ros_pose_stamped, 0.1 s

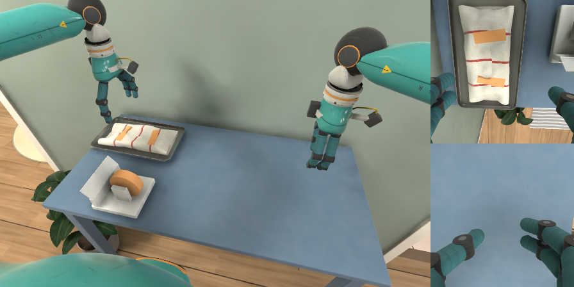R 494 -245 158, -3 0 -100, -100 2 3, 41, tips 0 -30 145, 12 29 146, -12 29 147. L 550 285 173, 1 -1 -100, -100 0 -1, 108, tips 0 63 146, 12 -62 147, -12 -62 147. Base. Camera 87 -108 539, 70 17 -69, 24 -97 0
right_pose: {position: {x: 0.4936, y: -0.2449, z: 0.1578}, orientation: {x: 0.699, y: -0.715, z: -0.009, w: 0.009}}
right_gripper: {position: 0.0411}
right_thumb: {thumb_x: 0.0000, thumb_y: -0.0295, thumb_z: 0.1450}
right_index: {index_x: 0.0115, index_y: 0.0286, index_z: 0.1464}
right_middle: {middle_x: -0.0115, middle_y: 0.0288, middle_z: 0.1470}
left_pose: {position: {x: 0.5500, y: 0.2852, z: 0.1731}, orientation: {x: 0.706, y: -0.708, z: 0.004, w: 0.000}}
left_gripper: {position: 0.1078}
left_thumb: {thumb_x: 0.0000, thumb_y: 0.0630, thumb_z: 0.1456}
left_index: {index_x: 0.0115, index_y: -0.0619, index_z: 0.1467}
left_middle: {middle_x: -0.0115, middle_y: -0.0621, middle_z: 0.1466}
base: {forward: 0.0000, left: 0.0000, turn_left: 0.000}

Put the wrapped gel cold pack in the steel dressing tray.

right_pose: {position: {x: 0.4937, y: -0.2445, z: 0.1580}, orientation: {x: 0.699, y: -0.715, z: -0.009, w: 0.009}}
right_gripper: {position: 0.0414}
right_thumb: {thumb_x: 0.0000, thumb_y: -0.0298, thumb_z: 0.1451}
right_index: {index_x: 0.0115, index_y: 0.0286, index_z: 0.1472}
right_middle: {middle_x: -0.0115, middle_y: 0.0287, middle_z: 0.1470}
left_pose: {position: {x: 0.5470, y: 0.2852, z: 0.1801}, orientation: {x: 0.706, y: -0.708, z: 0.003, w: 0.002}}
left_gripper: {position: 0.1077}
left_thumb: {thumb_x: 0.0000, thumb_y: 0.0628, thumb_z: 0.1456}
left_index: {index_x: 0.0115, index_y: -0.0618, index_z: 0.1468}
left_middle: {middle_x: -0.0115, middle_y: -0.0626, middle_z: 0.1469}
base: {forward: -0.0001, left: 0.0001, turn_left: 0.000}
